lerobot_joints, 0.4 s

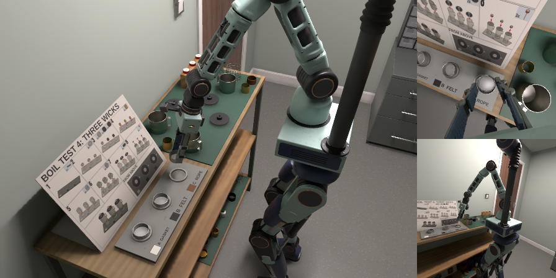R joints -31 24 4 125 -5 16 3, 412 264 109, 22 16 -96, 58 -81 0, 48. Torso joints 416. Base. Camera -32 1083 1004, 28 -69 -67, -93 -38 0
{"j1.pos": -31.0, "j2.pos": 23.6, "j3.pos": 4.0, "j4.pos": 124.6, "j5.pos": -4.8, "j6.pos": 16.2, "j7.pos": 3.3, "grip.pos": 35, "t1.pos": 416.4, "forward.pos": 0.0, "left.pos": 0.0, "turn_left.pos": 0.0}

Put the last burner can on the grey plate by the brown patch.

{"j1.pos": -34.7, "j2.pos": 30.1, "j3.pos": 2.6, "j4.pos": 124.3, "j5.pos": -5.6, "j6.pos": 9.8, "j7.pos": 5.4, "grip.pos": 30, "t1.pos": 416.4, "forward.pos": 0.0, "left.pos": 0.0, "turn_left.pos": 0.0}
